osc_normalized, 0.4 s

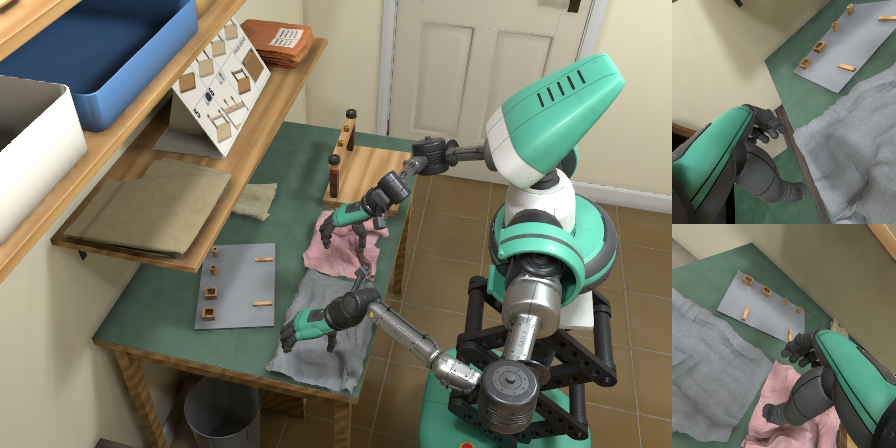R 490 41 162, 4 1 -100, 100 6 4, 68, tips 15 7 125, 21 90 126, 4 90 125, -12 90 122, -27 92 108. L 495 333 135, 4 0 -100, -100 1 -4, 71, tips 15 -4 124, 21 -90 125, 4 -90 125, -13 -91 122, -27 -92 108. Base. Camera 238 1164 1286, 17 -72 -67, -97 -24 0

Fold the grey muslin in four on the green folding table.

[0.002, 0.006, -0.272, 0.000, 0.001, -0.054, -0.47, 0.000, -0.015, 0.003, 0.003, -0.009, 0.000, 0.000, 0.000, 0.000, 0.000, 0.000, 0.000, 0.000, 0.000, 0.000, 0.008, 0.001, -0.221, 0.001, 0.004, -0.014, -0.48, 0.000, 0.000, 0.000, 0.000, 0.000, 0.000, 0.000, 0.000, 0.000, 0.000, 0.000, 0.000, 0.000, 0.000, 0.000, 0.000, 0.000, 0.000]
